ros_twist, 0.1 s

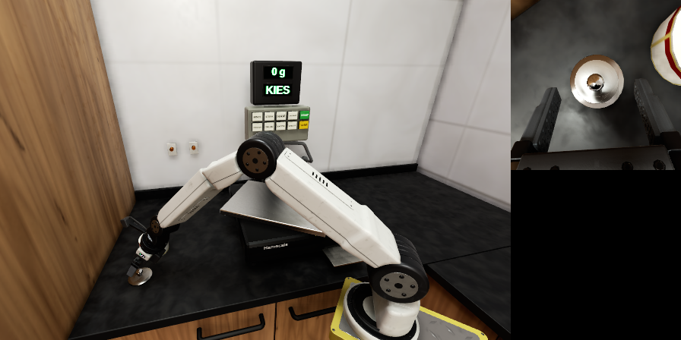R 721 146 61, 54 19 -82, 33 -94 0, 68. Camera 159 401 573, 49 -78 -39, -85 -53 0

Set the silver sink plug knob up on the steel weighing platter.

twist: {linear: {x: 0.012, y: 0.018, z: -0.068}, angular: {x: 0.00, y: 0.00, z: 0.00}}
gripper: {position: 0.046}
